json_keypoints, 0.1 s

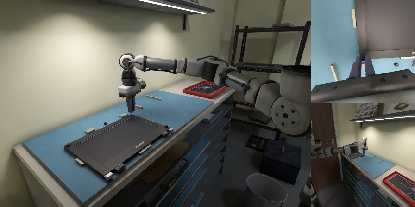R 839 -63 60, 0 0 -100, -5 100 0, 11. Base. Camera 345 513 376, 49 -79 -36, -85 -52 -2
{"arm": {"points": [838.9, -63.7, 179.8, 839.7, -79.2, 59.8, 838.2, -47.8, 59.8]}, "base": [0.0, 0.0, 0.000]}

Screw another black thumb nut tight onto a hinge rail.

{"arm": {"points": [838.9, -63.8, 171.3, 839.7, -73.6, 51.3, 838.4, -53.5, 51.3]}, "base": [0.0, -0.1, 0.000]}
